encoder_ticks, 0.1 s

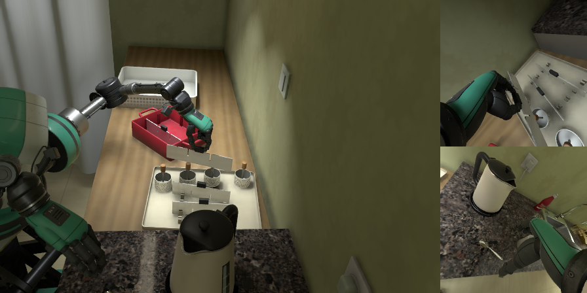R joints 136 59 -67 105 -91 105 -135, 500 -238 310, -1 0 -100, 100 0 -1, 96, tips 15 -12 123, 21 106 124, 4 106 125, -13 107 122, -28 104 102. L joints -19 101 63 104 88 -77 26, 556 387 189, 1 1 -100, -100 -2 -1, 13, tips 15 -27 124, 15 -67 125, 6 -44 64, -10 -41 57, -21 -40 52. Torso joints 104. Base. Camera 879 -678 960, -19 80 -56, 96 28 8
3597,2716,1283,3244,1011,3248,514,96,15,-12,123,21,106,124,4,106,125,-13,107,122,-28,104,102,1829,3198,2770,3231,3053,1166,2339,13,15,-27,124,15,-67,125,6,-44,64,-10,-41,57,-21,-40,52,104,0,0,2048

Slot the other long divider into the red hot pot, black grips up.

3598,2716,1283,3244,1010,3248,514,96,15,-12,123,21,106,124,4,106,125,-13,107,122,-28,104,102,1868,3101,2777,3215,3086,1122,2177,0,20,-68,105,24,-24,102,6,-44,63,-11,-42,56,-21,-41,51,104,0,0,2048
